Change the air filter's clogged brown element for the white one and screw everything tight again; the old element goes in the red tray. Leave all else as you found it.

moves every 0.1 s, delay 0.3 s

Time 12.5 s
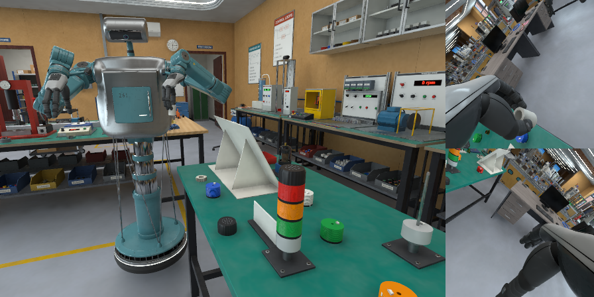C514 R358518468500600500513500401096t515488623i521606624m504606625e308514525 L447517505500600500521500598022t515471623i521436624m505433625e499505571

B472563478
B471565477
B470566476
B470567475
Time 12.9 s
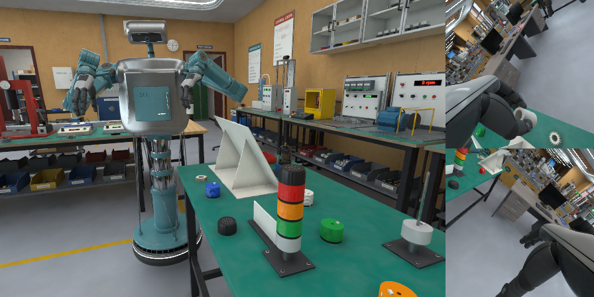C514 R374518484500600500507500400096t515488623i521606624m504606625e328514545 L465517516500600500528500596022t515471623i521436624m505433625e522505578

B470567475
B469568475
B469569475
B469569475
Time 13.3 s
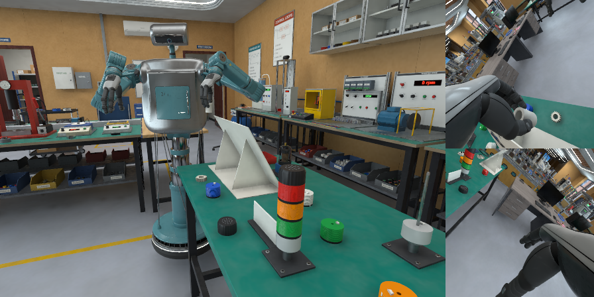C514 R392518502500600500499500400096t515488623i521606624m504606625e351514565 L485517526500600500535500594022t515471623i521436624m505433625e546505584

B469569475
Lt501491498i499504499 B469569475
B469569475
B469568476
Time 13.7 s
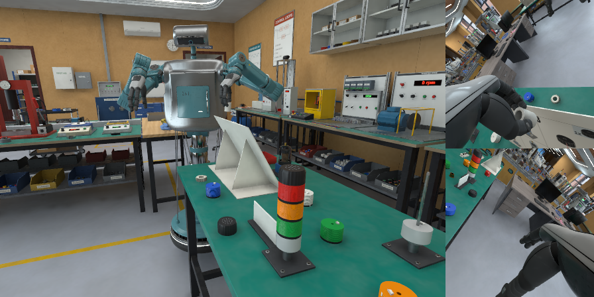C514 R412518518500600500492500400096t515488623i521606624m504606625e376514585 L507517535500600500542500591022t515471623i521436624m505433625e572505588

B470567476
B470567476
B471566476
B471564476
